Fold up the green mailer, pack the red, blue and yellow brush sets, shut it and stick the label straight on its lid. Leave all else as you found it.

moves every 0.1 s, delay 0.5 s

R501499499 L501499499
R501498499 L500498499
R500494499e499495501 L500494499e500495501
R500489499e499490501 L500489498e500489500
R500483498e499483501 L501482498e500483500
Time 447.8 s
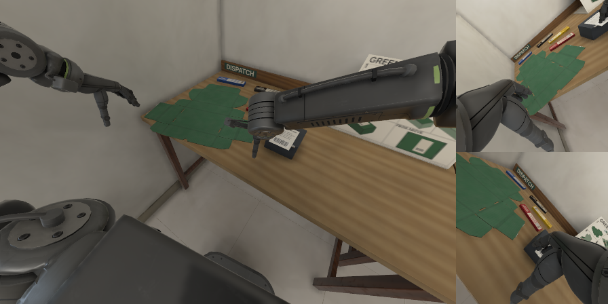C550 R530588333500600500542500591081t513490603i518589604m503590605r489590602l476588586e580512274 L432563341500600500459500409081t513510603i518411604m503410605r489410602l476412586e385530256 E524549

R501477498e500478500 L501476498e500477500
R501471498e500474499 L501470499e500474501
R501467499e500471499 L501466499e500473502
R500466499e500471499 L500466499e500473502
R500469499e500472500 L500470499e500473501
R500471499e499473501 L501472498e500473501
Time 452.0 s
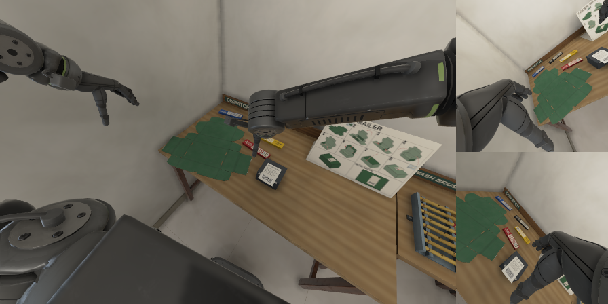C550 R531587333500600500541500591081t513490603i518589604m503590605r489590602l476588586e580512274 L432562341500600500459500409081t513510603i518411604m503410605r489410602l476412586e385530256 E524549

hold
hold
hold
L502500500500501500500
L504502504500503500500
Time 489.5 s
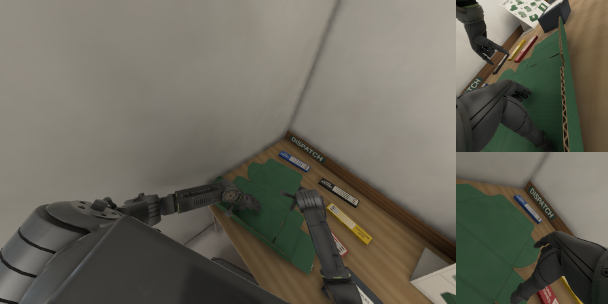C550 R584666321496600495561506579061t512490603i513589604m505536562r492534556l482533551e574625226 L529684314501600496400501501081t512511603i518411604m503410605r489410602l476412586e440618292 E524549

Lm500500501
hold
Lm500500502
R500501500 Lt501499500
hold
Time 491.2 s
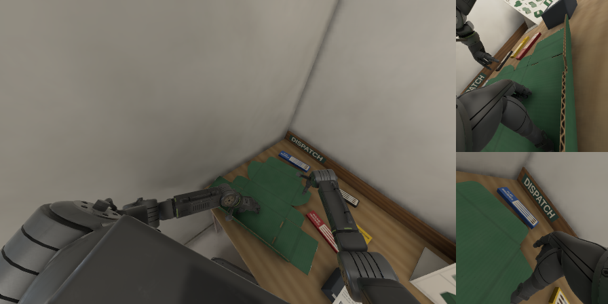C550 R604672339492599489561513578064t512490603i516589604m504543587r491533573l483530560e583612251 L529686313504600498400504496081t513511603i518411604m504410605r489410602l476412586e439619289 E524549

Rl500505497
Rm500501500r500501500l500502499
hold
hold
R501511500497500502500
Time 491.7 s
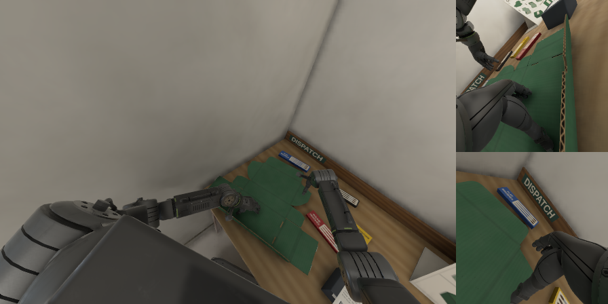C550 R604672339492599489561513578081t512490603i517589604m503589605r490588602l476585587e583612251 L529686313504600498400504496081t513510603i518411604m503410605r489410602l476412586e439619289 E524549

R502523501494500504500 Lm500500501
R502532502493500506500
R502533501492500506500
R501524500
R500513499
R498505496499501501500
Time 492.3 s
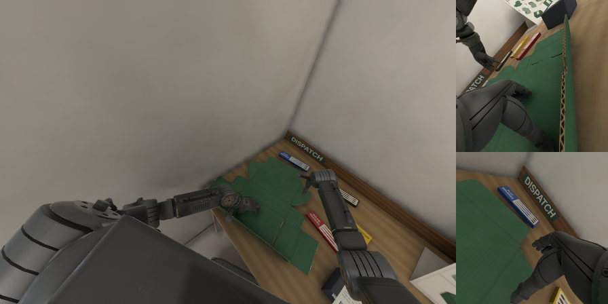C550 R604675339490599487560517578081t512490603i517589604m503590605r490590602l476588586e583611254 L529686313504600498400503496081t512511603i518411604m503410605r489410602l476412586e439619289 E524549

R495501492
R493500489
R492499488
R494494490
R495487492m500499501
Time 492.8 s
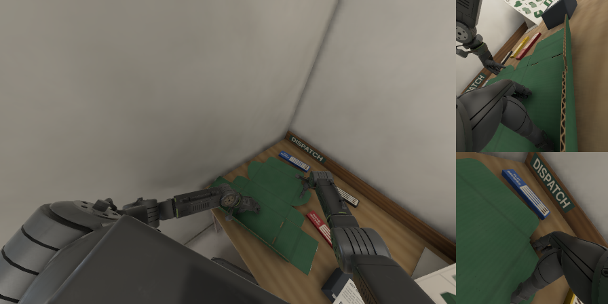C550 R604683339485597480559525576081t512490603i517589604m503590605r490590602l476588586e580604263 L529686313504600498400504496081t513511603i518411604m504410605r489410602l476412586e439619288 E524549

R495476493501499499500
R493466490503499498500i501494502
R490454485505497496500i501492503
R487446479508494495500i501491504
R483442470511489496500i501490504m500500499e519515448 Lt501498500m499499500
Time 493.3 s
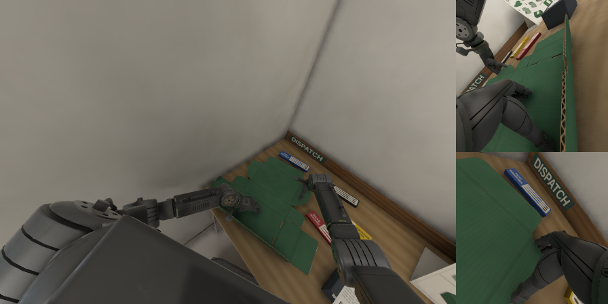C550 R602682336484597480560525576081t512490603i517593602m503590605r490590602l476588586e581609257 L529686313504600498400504496081t513511603i518411604m504411605r489410602l476412586e439619289 E524549

R481442463513485498500i501489504e522512442
R479449459514481500500i501488505e523508439
R478457457514479501500i502488504e522504440 Lm498499501
R477465457514478501500i502488504e521499440 Lt502498501
R476472457514478501500i502489504 Lt502498501
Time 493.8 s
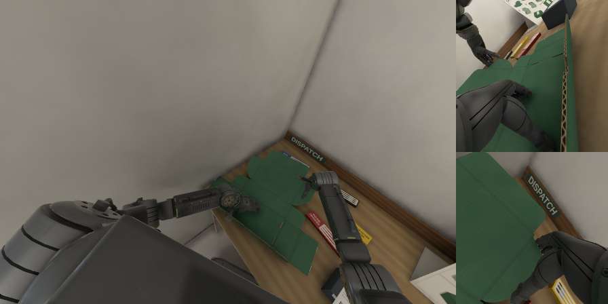C550 R599667332490599486558517579081t512490603i517595602m503589606r490590602l476588586e584615245 L529686313504600498400504496081t513511603i518411604m504411605r489410602l476412586e439619289 E524549

R475479457514477502500i502491503
R474483457515478502500
R473489455516478502500i501495501 Lt502497501
R471494454517479502500i501497501 Lt502496501m497498501
R469499452518480503500i501499500
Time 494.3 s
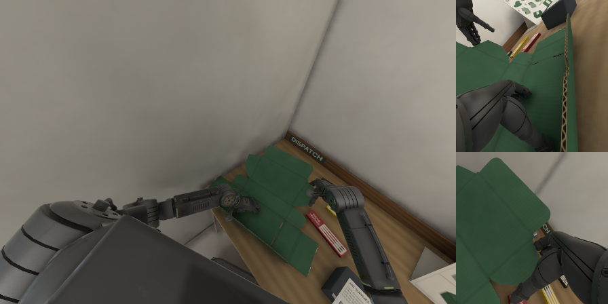C550 R592648318493600505537498593081t512490603i517587605m503589605r490590602l476588586e592618222 L529686313504600498400503496081t513511603i518411604m504411605r489410602l476412586e439619289 E524549

R468504451519482503500i501501500 Lt502496501
R466510450520483503500i501503499
R464517449520484503500i500504499 Lt502496502
R462526449521485503500i500504499
R463531450521487503500
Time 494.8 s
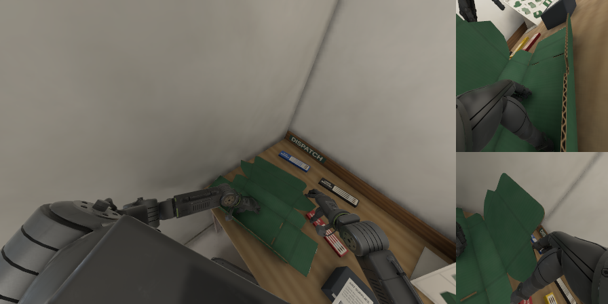C550 R581642301488596524509477597081t512490603i518582606m503589605r490590602l476588586e597613198 L529686313504600498400503496081t513510603i518411604m504411605r489410602l476412586e440619289 E524549

R472525462516491503500i500502499 Lt502496501
R483515477i500501500
R492507490
hold
Lt504497501m498502501
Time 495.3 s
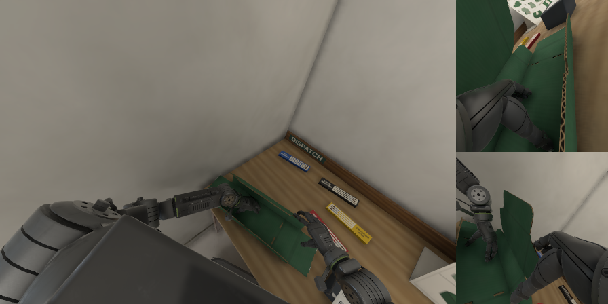C550 R567648283477586545490452587081t512490603i518588605m503589605r490590602l476588586e598602176 L529686314503600498400503497081t513509604i518411604m503410605r489410602l476412586e440619290 E524549

Ri503495502 Lt504498501
R500499502498500499500t500502501m500496501r500497500l500498501 Lm498503501
R506491513494502498500t500508501i503495502m500491500r500492500l500494503 Lt505498501
R514482525490504498500t500512501m500487500r500488500l500492504 Lt505498500m498504501
R521476535486506497500t500511501m500488500r500488500
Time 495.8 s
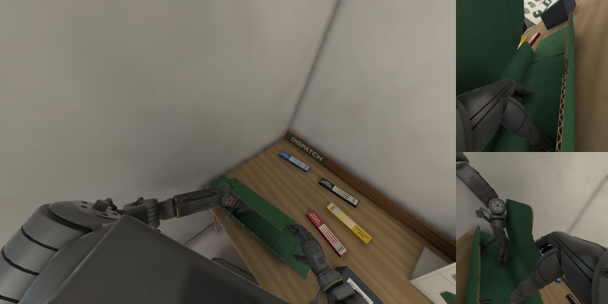C550 R562653276473580553486442580081t512490603i515594602m503589605r490590602l476588586e597599171 L529686314503600498400503497081t511508604i518411604m503408605r489410602l476412586e440619290 E524549

R524474539484507497500m500488500r500488500l500494503 Lt505498500m498504501
R526476541483509498500t500504500m500501500r500488500l500491502 Lt505498500m498505501
R527479543483511498500t500502499m500503500r500488500l500487502
R527485543483513498500t500502498r500488500l500486501
R526490543484515498500t500507499r500490500l500488500 Lt505498500m498506501
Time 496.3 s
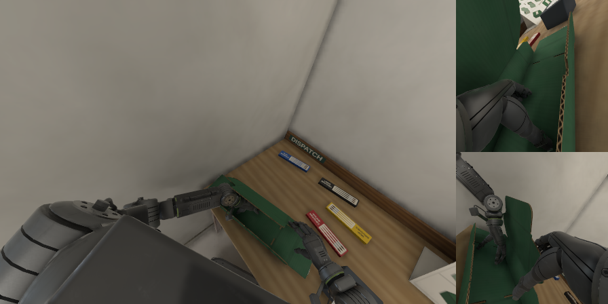C550 R565649282476585547489449586072t512499604i518590604m503578605r490578602l476581589e598601174 L529686314503600498400503497081t512509603i518411604m503408605r489410602l476412586e440619290 E524549

R525494542484516498500t500510500r500495500l500496500
R523497541484517498500t500511500r500496500l501496500 Lt504498500
R522502539484518499500t500511500r500498500l500497500 Lm499506501
R521506537484518501500t500503500i500497501m500499500r500505500l500501501 Lt503498500
R520509536484518502500t501507499i500488503m500495500r500517500l500515499 Lm499506502
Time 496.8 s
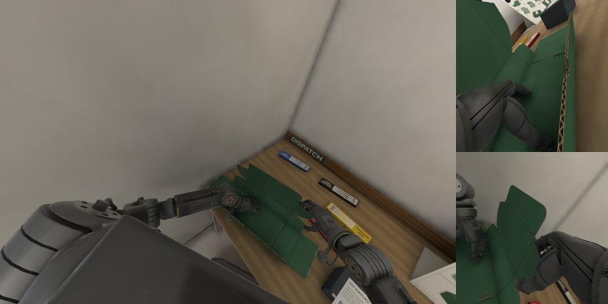C550 R576642297483594529501471596065t512506605i518589604m503578605r490561602l476563592e598610190 L529686314503600498400503497081t513509603i518411604m503409605r489410602l476412586e440619290 E524549

R519510535484518503500t502520494i499480502m500490499r500515500l500515499 Lt502498500
R519513534484517505500t504533486i499474501m500487498
R519516533485517506500t504532484i500477498m500487498r500500499l500501500e497494551 Lm499507502
R518518531485516507500t503522488i500482496m500488498r500494500l500494500e503488548 Lt501498501
R518519529486515508500t501510496i500484494m500486498r500489500l500489500e507483545 Lm500507502
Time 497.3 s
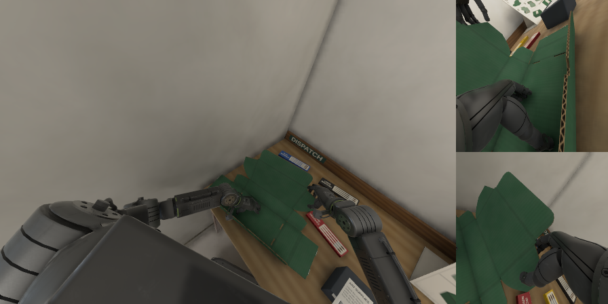C550 R585643311488598512522491597053t513518605i518588604m503578605r490560602l476561593e595616207 L529686313503600498400502497081t514509603i518411604m503409604r489410602l476412586e440619289 E524549

R516517524488512508500t500507500i500487496r500489500l500489500e509481539 Lt500498501
R514513520490511508500t500504501i500489497m500494500r500491500l500492500e510480534
R515505521490509508500t499501502i500493498e510476535
R518496525489509510500t499496504i500497499m501497500e509470542 Lt499498500
R522485531487509512500t499493504i500501500m501499500e509459552 Lt499498500
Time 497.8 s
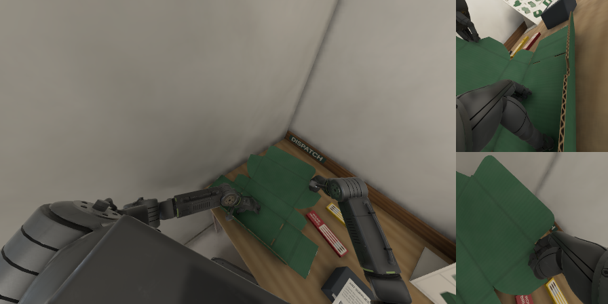C550 R593650324479597493545516588000t516550592i517559605m503558603r490567602l477568592e594615232 L529686313503600498400503496081t515509603i518411604m503410605r489410602l476412586e439619289 E524549

R523477533487509513500t499497502r500497500l500497500e506451558
R518480525490507509500t498488504m500500501r500499500l500499500e502460545 Lt498498500m501507502
R510486514t498478505i501498501m500501501e500476526
R504494505498502502500
Lt497498500m501507501
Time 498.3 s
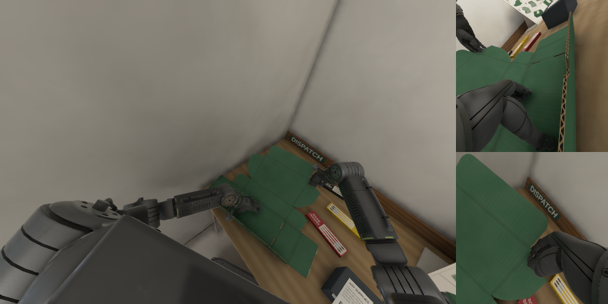C550 R599653332466592483552534578000t515545599i517557604m503555604r490558602l476560592e597608244 L529686313503600498400503496081t515508603i518411604m502410605r489410602l476412586e440619289 E524549

Ri500499500
Lt497498500
hold
Lt496498500m502508502
hold
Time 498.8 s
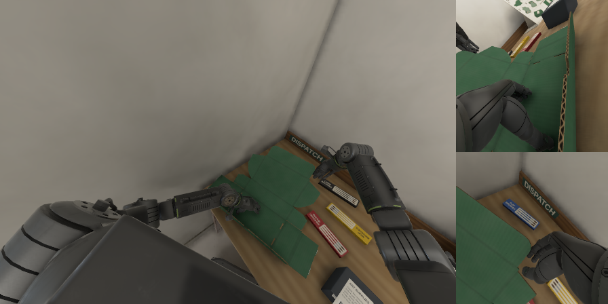C550 R604647339455586476554548570019t513525604i518557605m504556605r490557602l476559592e599595259 L529686313503600498400503496081t515508603i518411604m503410605r489410602l476412586e439619289 E524549

hold
Lm502508502
Lt496498500
hold
hold
hold
hold
Lm502509502
hold
hold
hold
Lm503509502
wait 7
Lm502509501
hold
R499499499
R494499499500503499500
R488499500501505499500e502502497 Lm501507502
R478500508e499497503
R471500517502503498500e495492512 Lm500505502
R469500522504501497500e491492516 Lm500504502
R471500522506500495500 Lt499499500
